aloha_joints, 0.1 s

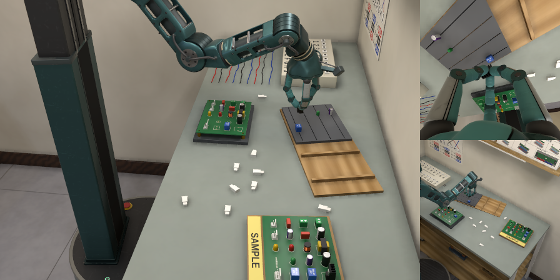R joints 22 32 85 32 -90 135, 567 -126 106, 0 2 -100, -85 -53 -1, 6, tips 0 -13 152, 7 4 151, -11 6 152. Torso joints 686. Base. Camera 357 -1232 715, -4 84 -55, 100 2 -4
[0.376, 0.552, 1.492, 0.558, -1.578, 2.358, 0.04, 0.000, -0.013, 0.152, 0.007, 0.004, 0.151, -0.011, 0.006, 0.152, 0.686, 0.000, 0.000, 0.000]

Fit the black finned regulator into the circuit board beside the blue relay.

[0.438, 0.439, 1.725, 0.583, -1.701, 2.437, 0.00, 0.000, -0.001, 0.145, -0.004, -0.002, 0.144, 0.007, -0.004, 0.141, 0.686, 0.000, 0.000, 0.000]
